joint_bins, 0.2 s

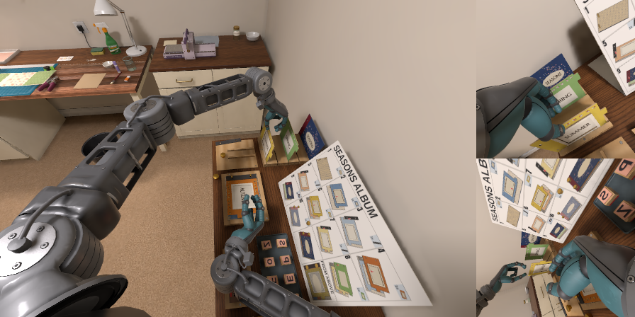R joints 56 3 -110 104 -26 -84 -128, 400 201 123, 61 76 23, 66 -33 -67, 21, tips 14 29 124, 24 64 125, 6 65 125, -10 40 66. L joints 77 47 -75 60 93 -63 -28, 682 360 142, -11 8 -99, -79 60 13, 22, tips 15 -28 124, 24 -65 125, 6 -65 125, -10 -40 66. Torso joints 436. Base. Head 48 55. Camera 209 54 686, 39 43 -82, 74 -67 0

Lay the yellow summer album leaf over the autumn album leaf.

128 128 128 128 128 128 128 55 128 128 128 128 128 128 128 128 128 128 128 128 128 129 122 128 132 133 126 58 128 128 128 128 128 128 128 128 128 128 128 128 128 128 128 128 128 128
